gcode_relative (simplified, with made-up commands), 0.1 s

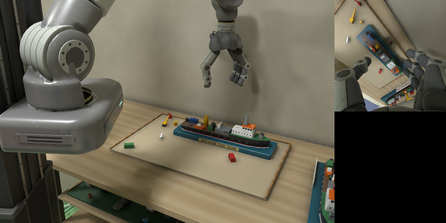R 463 480 221, 4 2 -100, 93 38 4, 91, tips 0 -65 176, 30 50 178, 0 49 178, -30 50 178. Base. Camera 332 -660 567, -6 92 -39, 100 7 1

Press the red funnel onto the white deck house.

G91 G1 X1.7 Y2.2 Z-21.7 A0.2 B-0.1 C-1.9 S70.8
M100 (thumb) 0.0 3.0 0.0
M100 (index) 0.0 -3.5 0.0
M100 (middle) 0.0 -3.5 0.0
M100 (ring) 0.0 -3.4 0.0
